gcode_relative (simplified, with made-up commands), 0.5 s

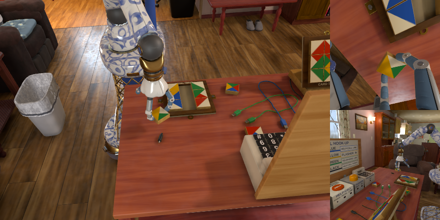R 541 131 855, 0 -1 -100, 83 56 0, 109, tips 0 -112 126, 33 17 148, -33 17 148. Base. Camera 1139 129 1426, -72 4 -69, 10 99 -4

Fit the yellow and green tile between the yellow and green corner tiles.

G91 G1 X-105.8 Y69.7 Z-0.6 A0.3 B-0.1 C31.2 S94.1
